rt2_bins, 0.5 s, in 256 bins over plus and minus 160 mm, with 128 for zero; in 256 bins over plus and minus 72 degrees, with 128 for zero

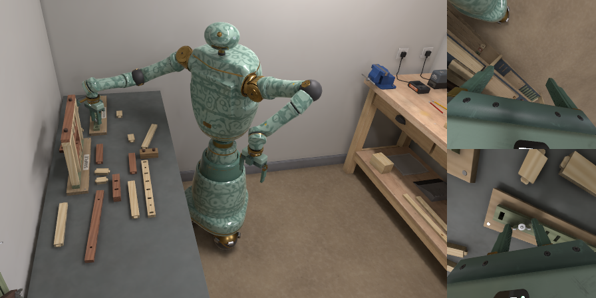R 523 -481 889, 1 0 -100, 5 -100 0, 42. L 310 422 928, 0 0 -100, 1 100 0, 110. Base. Camera 1424 1105 2021, -64 -49 -60, -65 76 7

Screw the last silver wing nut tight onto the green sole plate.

0 128 128 129 128 128 170 253 128 128 128 128 128 128 0 128 128 128
